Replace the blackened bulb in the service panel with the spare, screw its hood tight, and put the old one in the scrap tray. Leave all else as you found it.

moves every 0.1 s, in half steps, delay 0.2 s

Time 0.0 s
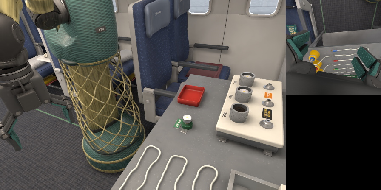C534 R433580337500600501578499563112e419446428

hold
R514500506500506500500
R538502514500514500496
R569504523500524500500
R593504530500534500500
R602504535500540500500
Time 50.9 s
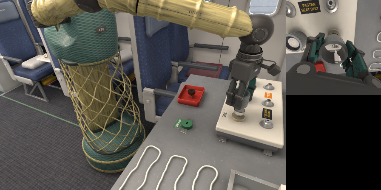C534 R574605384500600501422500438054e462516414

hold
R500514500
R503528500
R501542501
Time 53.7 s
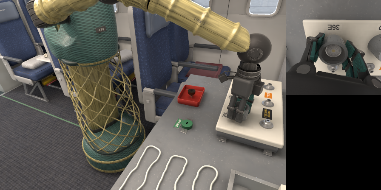C534 R575617384500600500584500554054e474512428

R503502503500612497500
R503502503500612497500
R503502503500612497500e515494519
R503502503500612497500
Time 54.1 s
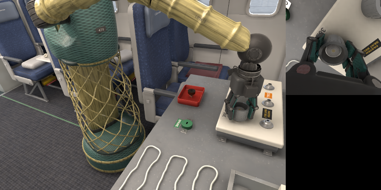C534 R574618384499600500596501474054e478510434

R503502503500614497500
R503502503500588497500
R503502503500542497500
R503502503499512499500
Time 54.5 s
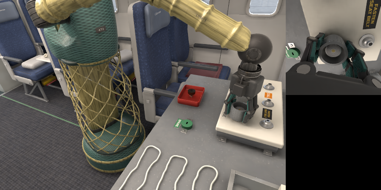C534 R574618384499600500546501411054e480510438

hold
hold
R503500503499496499514
R503498503499486499500
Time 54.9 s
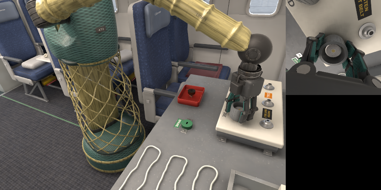C534 R574618384499600500536501407054e481510438

R503498503499448499500
R500498500499408499500
R499500499500390500500e479504470
R499500499500388500500
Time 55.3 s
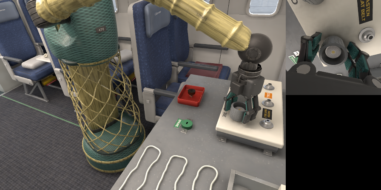C534 R575618384500600500559500419068e479509437

R499500499500388500500
R500500500499388501500
R499500501499388501500
R500500500500388500500e485512473
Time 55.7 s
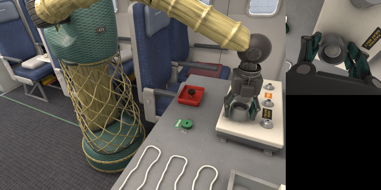C534 R575618384500600500599500490068e476510431

R500498500500388500500
R499500499500388500500
R500500503499388501500e486514477
R500500500499388501500
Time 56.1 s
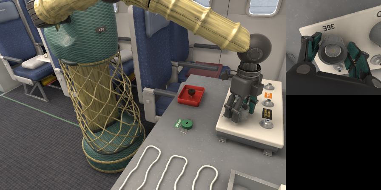C534 R575617384500600500574500567068e472512426

R500500500500388500500
R499500499500388500500
R499500501499390501500
R501500501499392501500e488520481
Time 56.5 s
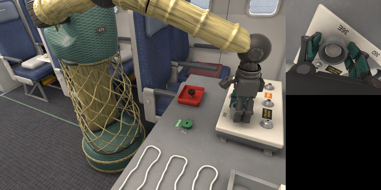C534 R575618384500600500500500600068e469515421

R501500501500394500500
R499500499500394500500
R499500501499394501500
R499500501499394501500
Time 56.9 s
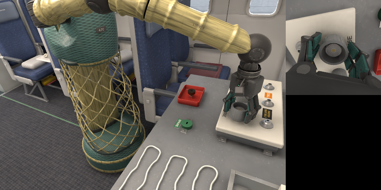C534 R575618384500600500428500570068e467519418

R500500500500394500500
R499500499500394500500e490518484
R500500500500394500500
R501500501499392501500
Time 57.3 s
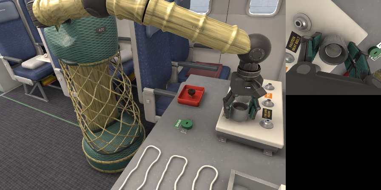C534 R575618384500600500400500498068e465521415

R501500501499418501475
hold
R499500499501518499500e499502496
R500498500501568499500
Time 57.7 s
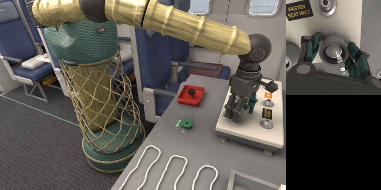C534 R575618384500600499422500437065e464523414

R501500501501598499500
R501500501501606499500e504490507
R501500501501608499500
R501498501500608497500
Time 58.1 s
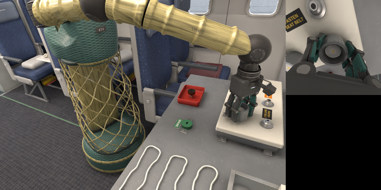C534 R575618384500600500401500484053e465522416

R501498501499608499500
R501498501499606499500e507484510
R501498501499606499500
R501498501499608499500
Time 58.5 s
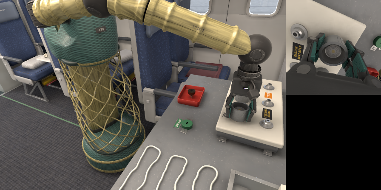C534 R575618384499600500420499559053e467519418

R501498501499608499500
R501498501499608499500
R501498501499610499500e510484516
R501498501499612499500
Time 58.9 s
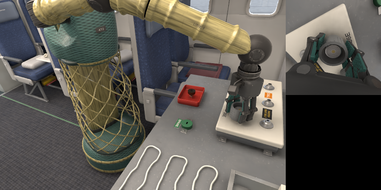C534 R575618384499600500486499599053e470516422

R501498501499612499500
R501498501499612499500
R504498502499612499500
R504498502500614500500e512492521
